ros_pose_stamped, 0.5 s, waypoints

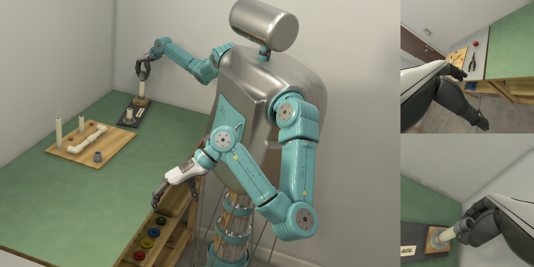R 172 -831 164, 0 -2 -100, 47 -88 2, 27, tips 15 26 124, 22 68 125, 5 67 125. L 393 277 265, 0 0 -100, -100 0 0, 96, tips 15 12 123, 21 -106 124, 4 -106 125. Base. Camera 771 1123 988, -39 -79 -48, -92 37 13
right_pose: {position: {x: 0.1720, y: -0.8309, z: 0.1635}, orientation: {x: 0.971, y: 0.241, z: -0.002, w: 0.009}}
right_gripper: {position: 0.0269}
right_thumb: {thumb_x: 0.0149, thumb_y: 0.0257, thumb_z: 0.1243}
right_index: {index_x: 0.0216, index_y: 0.0683, index_z: 0.1254}
right_middle: {middle_x: 0.0046, middle_y: 0.0667, middle_z: 0.1252}
left_pose: {position: {x: 0.3935, y: 0.2765, z: 0.2646}, orientation: {x: 0.707, y: -0.707, z: 0.000, w: 0.000}}
left_gripper: {position: 0.0960}
left_thumb: {thumb_x: 0.0152, thumb_y: 0.0120, thumb_z: 0.1231}
left_index: {index_x: 0.0212, index_y: -0.1057, index_z: 0.1242}
left_middle: {middle_x: 0.0041, middle_y: -0.1062, middle_z: 0.1253}
base: {forward: 0.0000, left: 0.0000, turn_left: 0.000}

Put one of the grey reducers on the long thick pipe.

right_pose: {position: {x: 0.1719, y: -0.8303, z: 0.1512}, orientation: {x: 0.971, y: 0.241, z: -0.002, w: 0.009}}
right_gripper: {position: 0.0124}
right_thumb: {thumb_x: 0.0160, thumb_y: 0.0393, thumb_z: 0.1212}
right_index: {index_x: 0.0209, index_y: 0.0586, index_z: 0.1231}
right_middle: {middle_x: 0.0040, middle_y: 0.0632, middle_z: 0.1240}
left_pose: {position: {x: 0.3935, y: 0.2765, z: 0.2645}, orientation: {x: 0.707, y: -0.707, z: 0.000, w: 0.000}}
base: {forward: -0.0001, left: -0.0002, turn_left: 0.000}
